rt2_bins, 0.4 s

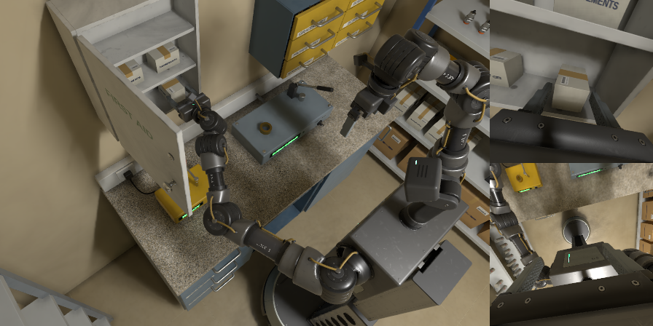R 317 20 767, 0 0 -100, 0 -100 0, 110. L 875 215 479, 98 0 -20, 0 -100 0, 70. Camera 144 634 1445, 33 -38 -87, -65 -76 9

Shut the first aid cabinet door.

0 128 128 128 128 128 128 0 68 140 112 121 117 129 186
